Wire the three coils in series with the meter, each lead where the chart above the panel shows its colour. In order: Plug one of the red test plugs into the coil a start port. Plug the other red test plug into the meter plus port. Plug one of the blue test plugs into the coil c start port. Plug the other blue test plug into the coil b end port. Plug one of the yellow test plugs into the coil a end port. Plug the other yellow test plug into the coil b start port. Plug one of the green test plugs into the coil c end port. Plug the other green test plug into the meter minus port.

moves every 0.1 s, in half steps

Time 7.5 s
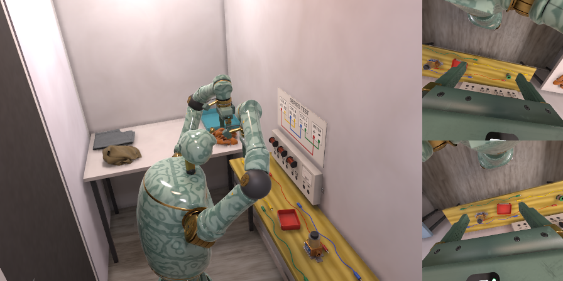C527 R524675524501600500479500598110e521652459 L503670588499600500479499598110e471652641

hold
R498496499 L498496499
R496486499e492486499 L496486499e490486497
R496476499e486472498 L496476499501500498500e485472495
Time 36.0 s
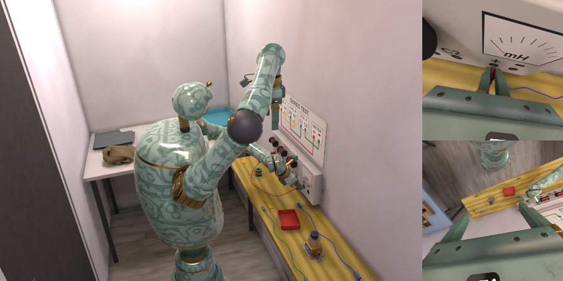C527 R541624510501600500493500600110e515599449 L590750583563576514522500402011e514700634

L515496505
L504496501
L498496500
L492496497
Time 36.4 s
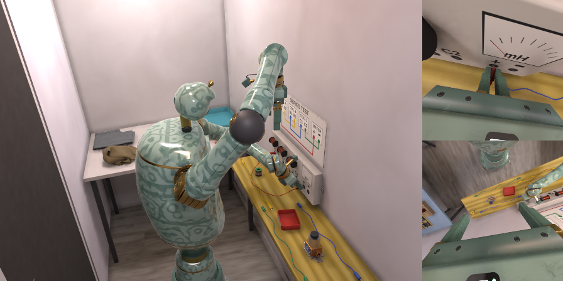C527 R543625510500600500493500600110e515599448 L590750583564575515522500402011e514701634

L492496497
hold
hold
L496498497500500500510
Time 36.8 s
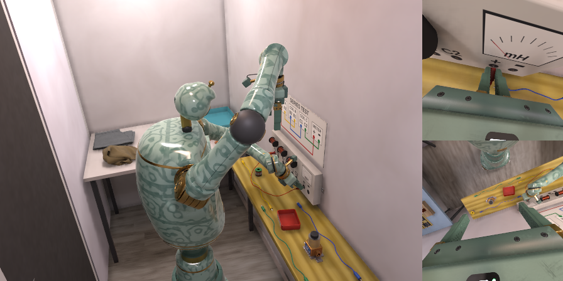C527 R543625510500600500493500600110e515599448 L590750583565574515522500402012e513701634

L498500500
L492502499
L484506497
L478508496
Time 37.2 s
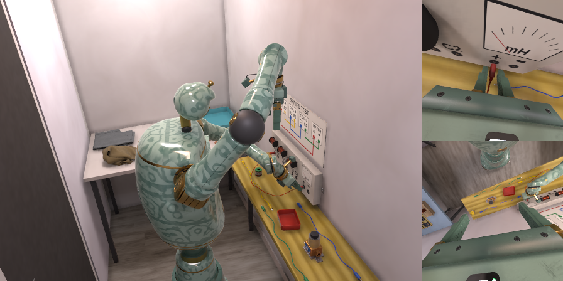C527 R542625510500600500493500600110e515599448 L588750582565575515522500402021e513702634

L476506496
L476506496
L479506494
hold
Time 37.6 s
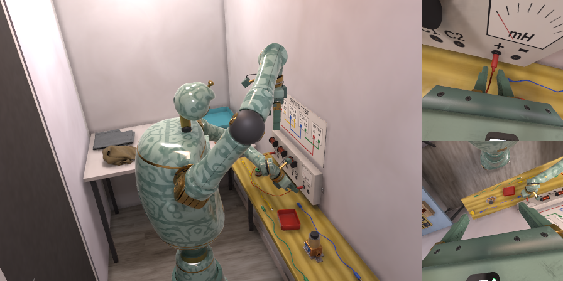C527 R542625510500600500493500600110e515599448 L583752581565575515522500402021e511703635

L496500499
hold
L500498500500500500479
hold
hold
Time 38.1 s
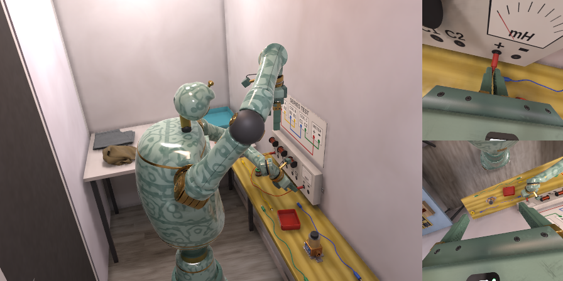C527 R542625510500600500493500600110e515599448 L583752581565575515522500402005e511703635

L500500498
hold
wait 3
L508500501
L516500503
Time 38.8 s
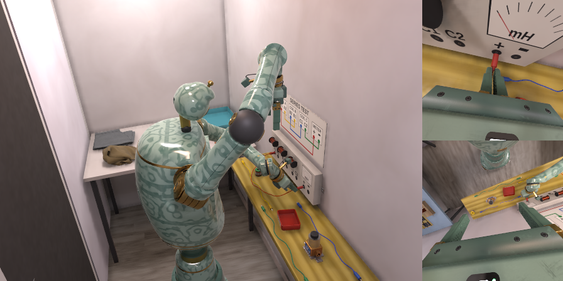C527 R542625510501600500493500600110e515599449 L583752581565575515522500402005e511703635

L526500505
L533500508
L541500509
L548500513
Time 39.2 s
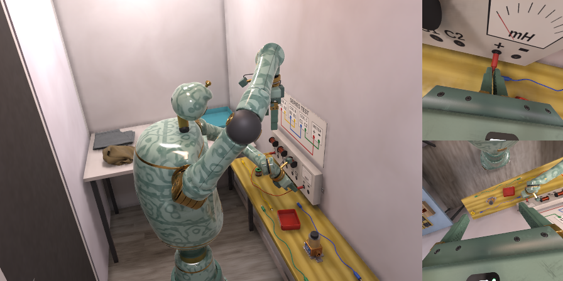C527 R540624510501600500493500600110e515599449 L583752581563576514522500402005e511702635

L550500513
L545502512
L533502508
L521502506
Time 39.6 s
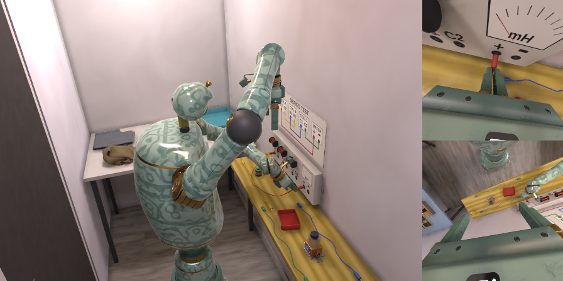C527 R541624510501600500493500600110e515599448 L584751581563576515522500402005e512702634

L514502502
L508502501
L508502501
hold
hold
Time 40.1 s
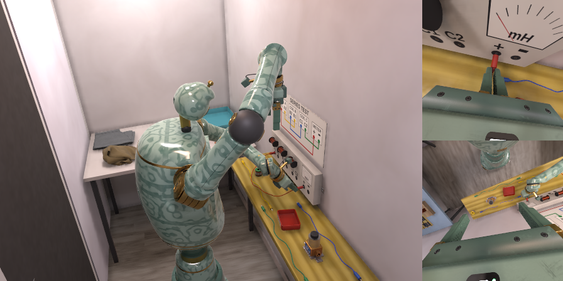C527 R542625510501600500493500600110e515599448 L584751581565575515522500403005e511703635

L508500501
L508498501
L516498503
L523500506
L531500508
